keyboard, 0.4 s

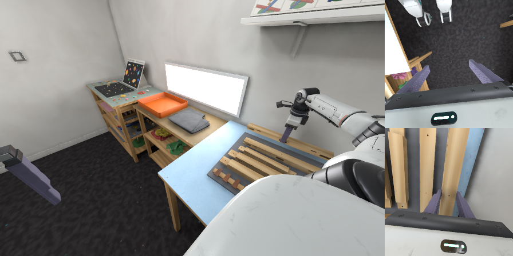R 515 453 555, 11 99 13, 65 -17 74, 45. L -331 265 84, 0 100 0, -71 0 -71, 128. Base. Head -45 35. Camera 1352, 0 58 82, 100 0 0

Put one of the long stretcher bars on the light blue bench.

R> x10 B -67 0 0.5
